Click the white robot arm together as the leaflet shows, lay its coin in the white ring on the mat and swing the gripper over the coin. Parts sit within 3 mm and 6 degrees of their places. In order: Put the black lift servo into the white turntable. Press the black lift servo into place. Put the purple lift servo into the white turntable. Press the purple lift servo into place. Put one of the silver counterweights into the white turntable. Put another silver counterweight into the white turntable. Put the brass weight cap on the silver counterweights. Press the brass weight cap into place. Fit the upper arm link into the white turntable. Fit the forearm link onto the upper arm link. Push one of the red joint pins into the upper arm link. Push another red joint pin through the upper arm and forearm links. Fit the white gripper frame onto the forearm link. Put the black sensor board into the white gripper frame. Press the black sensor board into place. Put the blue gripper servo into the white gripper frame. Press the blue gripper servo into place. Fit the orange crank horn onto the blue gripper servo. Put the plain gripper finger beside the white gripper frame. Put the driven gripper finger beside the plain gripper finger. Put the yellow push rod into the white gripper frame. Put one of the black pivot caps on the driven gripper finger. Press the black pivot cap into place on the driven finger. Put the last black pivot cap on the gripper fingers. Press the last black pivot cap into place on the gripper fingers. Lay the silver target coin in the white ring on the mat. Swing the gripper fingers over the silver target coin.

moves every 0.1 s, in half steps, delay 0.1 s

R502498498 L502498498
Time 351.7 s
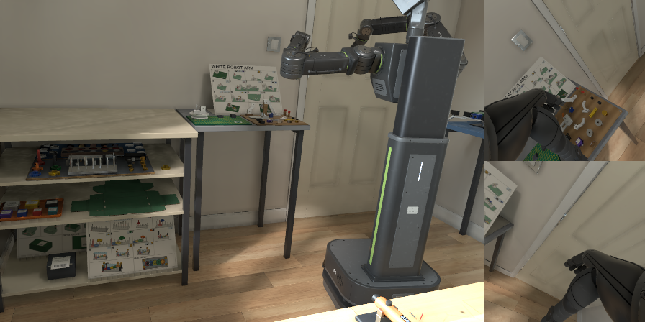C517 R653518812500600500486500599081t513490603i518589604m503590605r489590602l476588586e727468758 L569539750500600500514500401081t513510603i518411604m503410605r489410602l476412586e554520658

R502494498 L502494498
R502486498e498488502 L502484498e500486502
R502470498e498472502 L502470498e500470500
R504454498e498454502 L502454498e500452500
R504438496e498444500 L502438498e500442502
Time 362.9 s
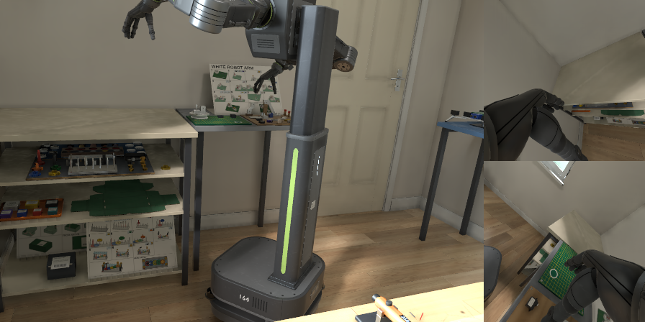C517 R535559749498600499405498470081t513490603i518589604m503588605r489590602l476588586e623512725 L416502609500600500587500450081t513510603i518411604m503410605r489410602l476412586e479483540

Ri496500500m502457464r502449462l506447484
Rm502476467r502466457l505457462
Rl502480462
Rm500498492l501497480
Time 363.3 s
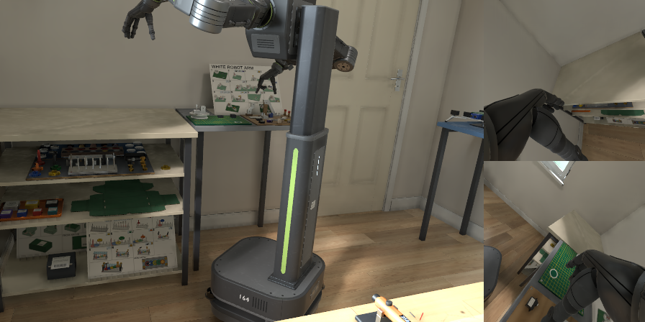C517 R535559749498600499405498470061t513490603i513588604m505538572r491534570l482535573e623512725 L416502609500600500587500450081t513510603i518411604m503410605r489410602l476412586e479483540

Rm500500495
R500500502t500503501i500496501r500501496l500501497
R495506508t500509501i500490501m500500498
R491516511t500511501i500488501
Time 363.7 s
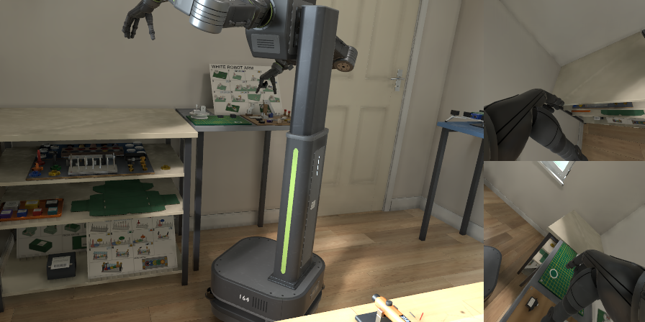C517 R535559749498600499405498470059t513490603i513586605m505537563r492533558l482532552e623512725 L416502609500600500587500450081t513510603i518411604m503410605r489410602l476412586e479483540

R491540511t500512500i500491499
R493566509t500511500i500492499
R495592506t500512500i500490500
R498606504t500513500i500489500
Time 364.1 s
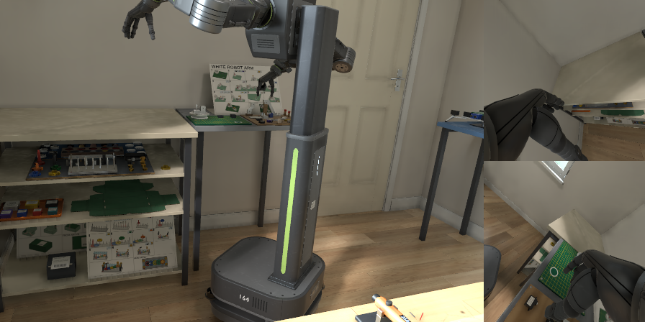C517 R534564751498600499405498470038t513504604i513573605m505536562r492534555l482533550e621514726 L416502609500600500587500450081t513510603i518411604m503410605r489410602l476412586e479483540

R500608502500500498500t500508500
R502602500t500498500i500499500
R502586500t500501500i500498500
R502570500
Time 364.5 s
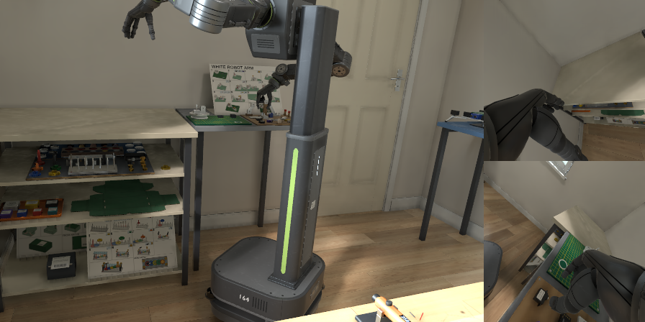C517 R533580751499600499405498470023t513514605i513563605m505536562r492534555l482533550e618519726 L416502609500600500587500450081t513510603i518411604m503410605r489410602l476412586e479483540

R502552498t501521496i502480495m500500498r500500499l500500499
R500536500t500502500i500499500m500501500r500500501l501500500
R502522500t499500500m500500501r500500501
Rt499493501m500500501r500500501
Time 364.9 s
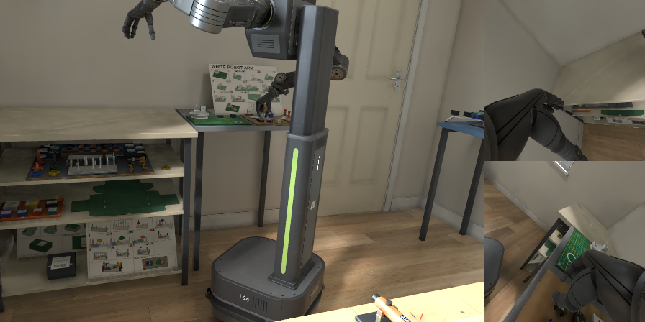C517 R534590751499600499405499470007t513524603i514552603m505537561r492534555l482533550e615523725 L416502609500600500587500450081t513510603i518411604m503410605r489410602l476412586e479483540

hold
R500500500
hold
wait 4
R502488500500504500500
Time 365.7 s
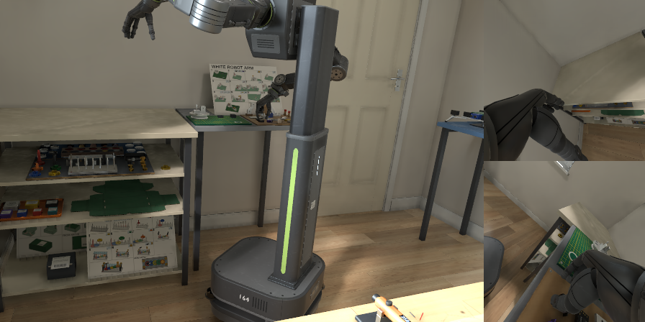C517 R533591751499600499405499470019t512517604i513561605m505537562r492534556l483533550e615523725 L416502609500600500587500450081t513510603i518411604m503410605r489410602l476412586e479483540

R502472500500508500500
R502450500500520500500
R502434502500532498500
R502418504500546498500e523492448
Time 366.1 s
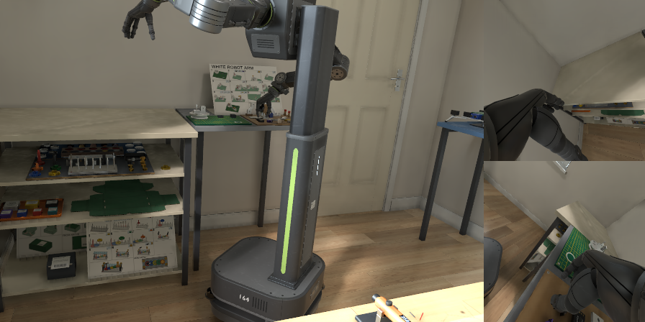C517 R534588751499600499404499473019t512517604i513561605m505537562r492534556l483533550e616522724 L416502609500600500587500450081t513510603i518411604m503410605r489410602l476412586e479483540

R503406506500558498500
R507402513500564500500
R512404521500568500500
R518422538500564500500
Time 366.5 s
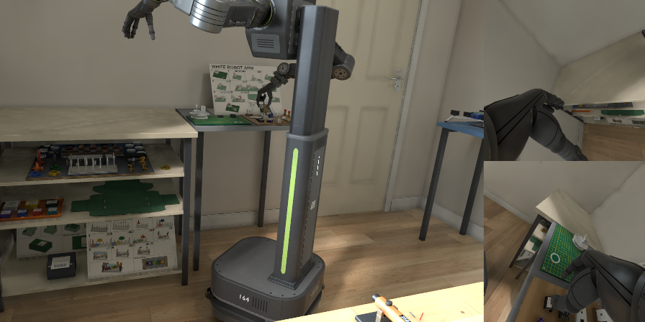C517 R534574752500600500400500500019t512517604i513561605m505537562r492534556l483533550e619521716 L416502609500600500587500450081t513510603i518411604m503410605r489410602l476412586e479482540

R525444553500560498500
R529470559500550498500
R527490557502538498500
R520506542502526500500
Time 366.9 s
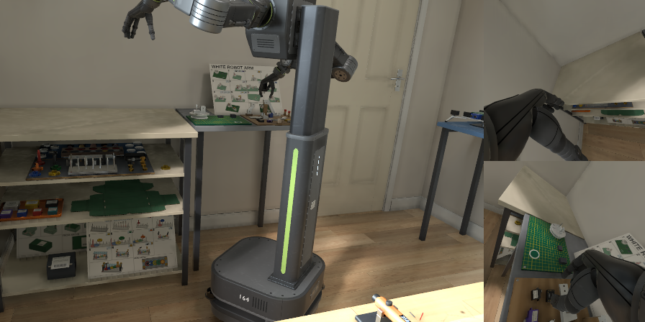C517 R537564759500600499405500532019t512517604i513561605m505537562r492534556l483533550e619523710 L416502608500600500587500450081t513510603i518411604m503410605r489410602l476412586e479482540

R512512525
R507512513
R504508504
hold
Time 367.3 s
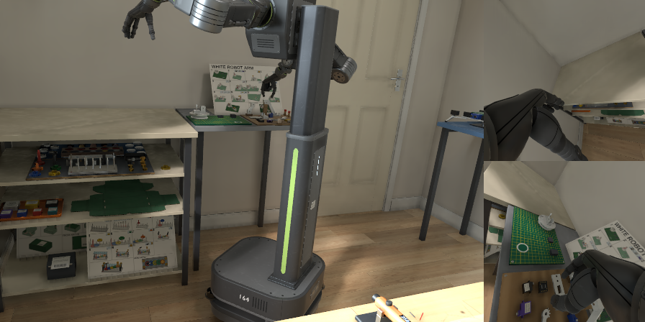C517 R539565764500600500410500543019t512517604i513561605m505537562r492534556l483533550e618524708 L416502609500600500587500450081t513510603i518411604m503410605r489410602l476412586e479482540

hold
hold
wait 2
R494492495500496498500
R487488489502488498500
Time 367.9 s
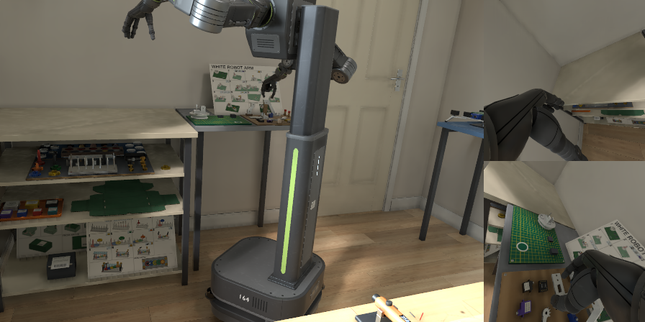C517 R540565764500600500410500543019t512517604i513561605m505537562r492534556l483533550e618524708 L416502609500600500587500450081t513510603i518411604m503410605r489410602l476412586e479482540

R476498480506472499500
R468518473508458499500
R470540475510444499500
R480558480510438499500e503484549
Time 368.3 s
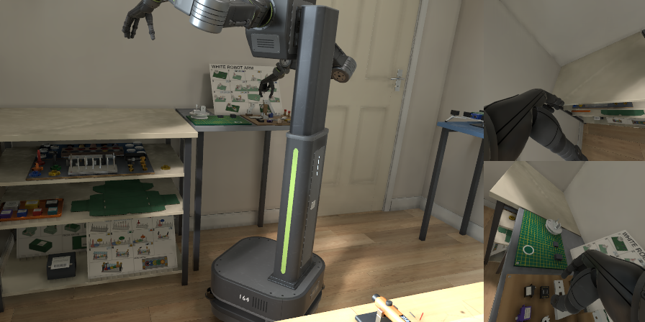C517 R536566761501600504404500529019t512517604i513561605m505537562r492534556l483533550e618523711 L416502609500600500587500450081t513510603i518411604m503410605r489410602l476412586e479482540

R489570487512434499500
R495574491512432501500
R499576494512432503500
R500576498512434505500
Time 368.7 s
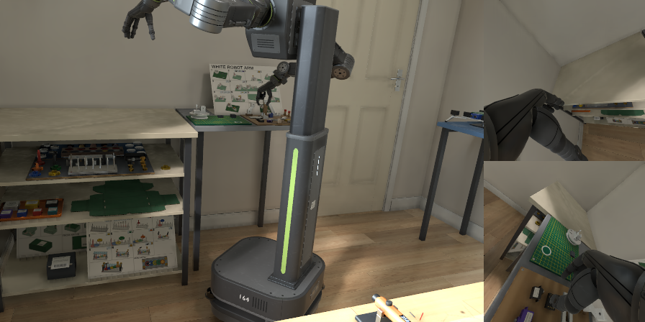C517 R533576759499599510400499494019t512517604i513561605m505537562r492534556l483533550e619521719 L416502609500600500587500450081t513510603i518411604m503410605r489410602l476412586e479483540

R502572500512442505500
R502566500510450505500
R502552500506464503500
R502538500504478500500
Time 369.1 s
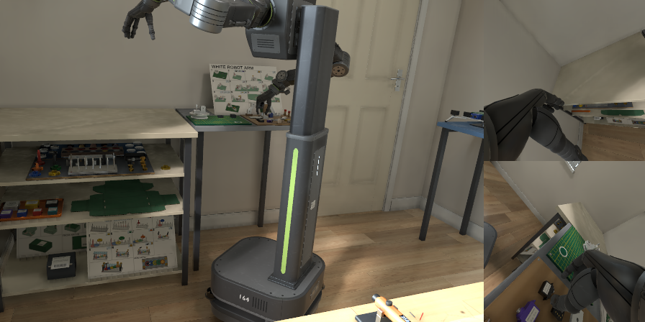C517 R533588759493599514407498463019t512517604i513561605m505537562r492534556l483533550e617519728 L416502609500600500587500450081t513510603i518411604m503410605r489410602l476412586e479483540

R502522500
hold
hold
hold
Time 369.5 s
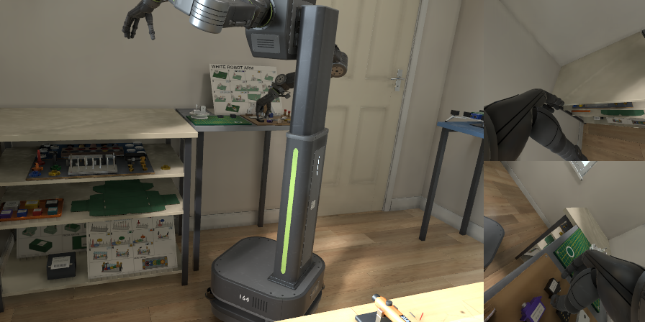C517 R533591759492599515410499457019t512517604i513561605m505537562r492534556l483533550e615519731 L416502609500600500587500450081t513510603i518411604m503410605r489410602l476412586e479483540

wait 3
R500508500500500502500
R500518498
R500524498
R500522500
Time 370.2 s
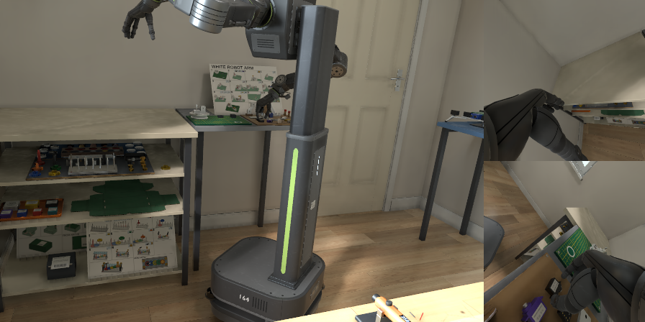C517 R533592759491598515410498457019t512517604i513561605m505537562r492534556l483533550e615520730 L416502609500600500587500450081t513510603i518411604m503410605r489410602l476412586e479483540

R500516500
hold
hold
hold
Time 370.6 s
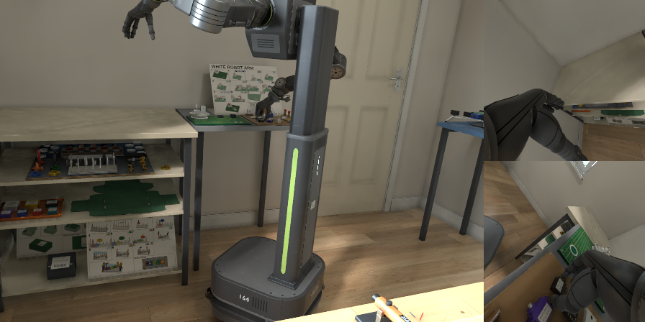C517 R533595759491598515410498457019t512517604i513561605m505537562r492534556l483533550e614521730 L416502609500600500587500450081t513510603i518411604m503410605r489410602l476412586e479483540

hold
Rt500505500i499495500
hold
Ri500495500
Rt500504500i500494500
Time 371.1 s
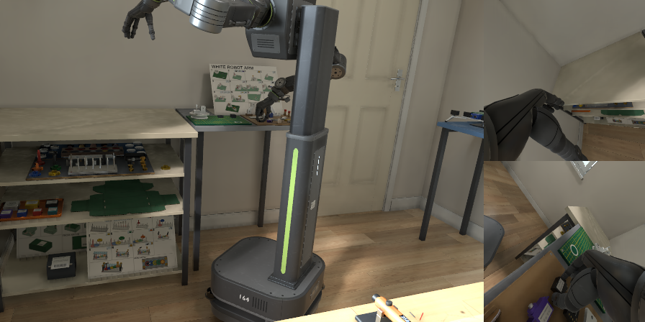C517 R533595759491598515410498457013t512521604i512558605m505536562r492534556l483533550e614522730 L416502609500600500587500450081t513510603i518411604m503410605r489410602l476412586e479483540

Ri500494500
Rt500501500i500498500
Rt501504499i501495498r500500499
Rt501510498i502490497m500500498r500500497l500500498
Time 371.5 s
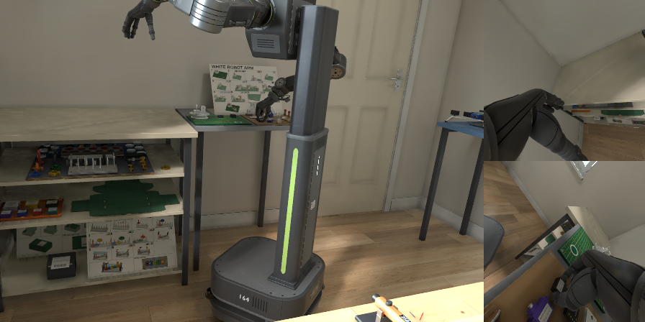C517 R533595759491598515410498457011t512522605i512555606m505536562r492534556l483533550e614522730 L416502609500600500587500450081t513510603i518411604m503410605r489410602l476412586e479483540

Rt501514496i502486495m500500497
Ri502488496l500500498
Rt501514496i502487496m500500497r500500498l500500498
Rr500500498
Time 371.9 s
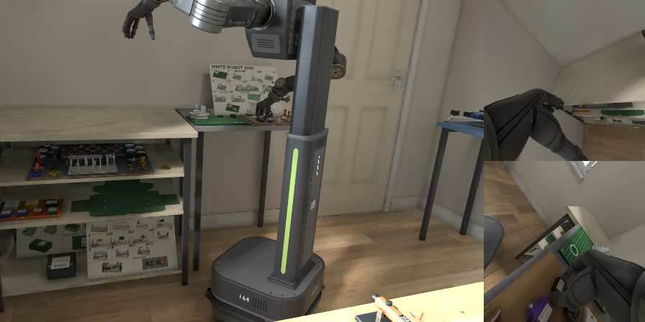C517 R533595759491598515410498457009t513523604i513554605m505537560r492534553l482533548e614522730 L416502609500600500587500450081t513510603i518411604m503410605r489410602l476412586e479483540

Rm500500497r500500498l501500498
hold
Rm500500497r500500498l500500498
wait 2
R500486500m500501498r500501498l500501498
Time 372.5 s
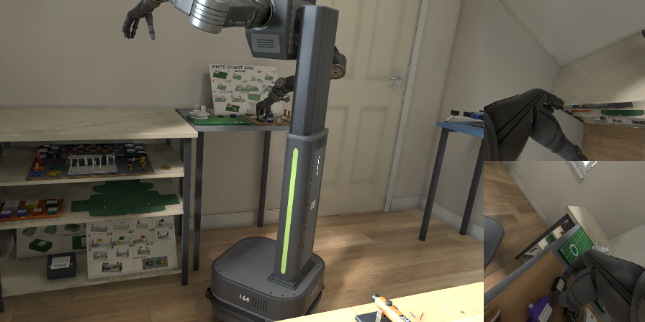C517 R533595759491598515410498457009t513523604i513554605m505537555r492533550l482533545e614522730 L416502609500600500587500450081t513510603i518411604m503410605r489410602l476412586e479483540

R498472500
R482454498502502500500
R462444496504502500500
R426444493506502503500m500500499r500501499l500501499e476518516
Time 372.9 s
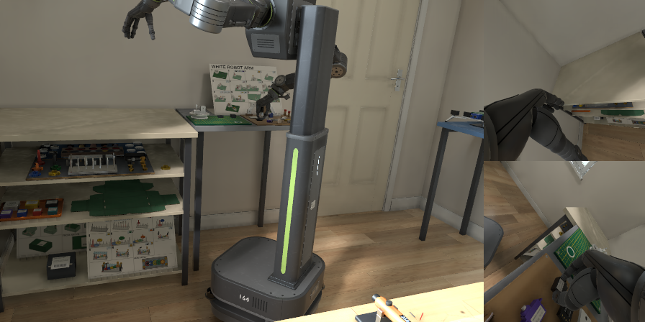C517 R532591759491598515410498457010t513523604i513554605m505538553r492534548l482534543e615520730 L416502609500600500587500450081t513510603i518411604m503410605r489410602l476412586e479483540

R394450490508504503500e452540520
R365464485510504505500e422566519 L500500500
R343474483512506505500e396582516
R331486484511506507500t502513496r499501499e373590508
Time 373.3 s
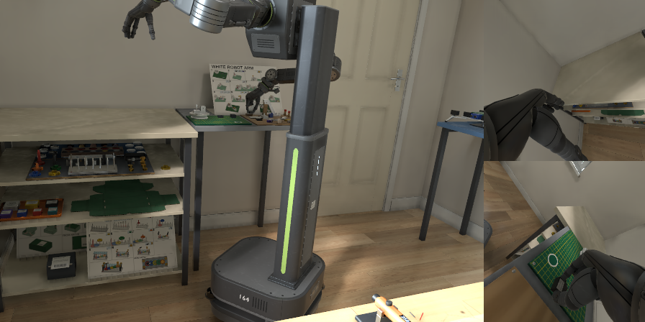C517 R516584757490598520409499459010t513523604i513554605m505538552r492535547l482535542e609525733 L416502609500600500587500450081t513510603i518411604m503410605r489410602l476412586e479483540

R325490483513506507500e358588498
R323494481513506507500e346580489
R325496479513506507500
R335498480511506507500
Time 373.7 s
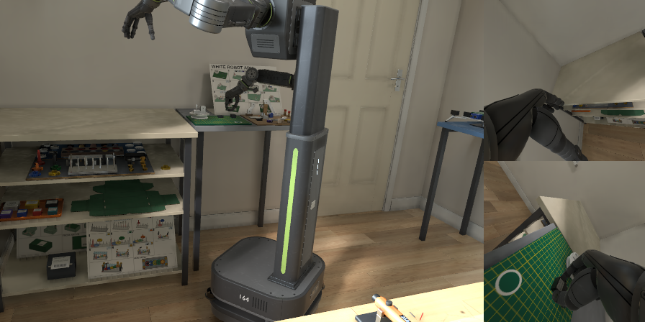C517 R489583755489596526407499462010t513524604i513554605m505538552r491536547l482535542e588539734 L416502609500600500587500450081t513510603i518411604m503410605r489410602l476412586e479483540

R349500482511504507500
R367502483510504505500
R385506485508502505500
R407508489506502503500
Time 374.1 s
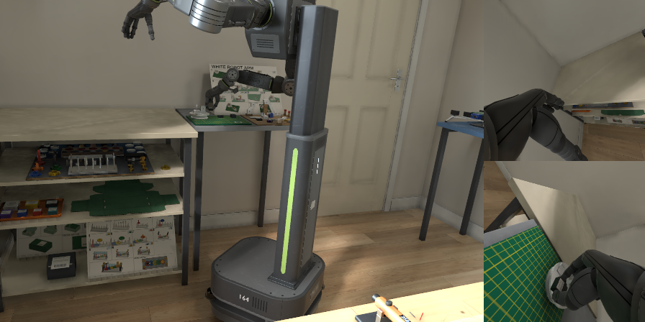C517 R465583753487594532406499465010t513524604i513554605m505538552r491536547l482535542e566545732 L416502609500600500587500450081t513510603i518411604m503410605r489410602l476412586e479483540

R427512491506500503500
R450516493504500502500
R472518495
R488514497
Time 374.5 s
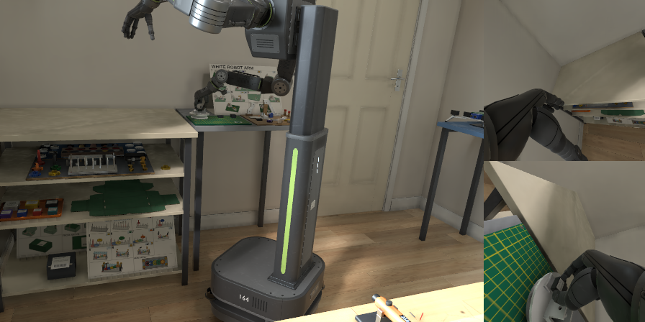C517 R453585752486593535406499465010t513524604i513554605m505538552r491536547l482535542e553546730 L416502609500600500587500450081t513510603i518411604m503410605r489410602l476412586e479483540

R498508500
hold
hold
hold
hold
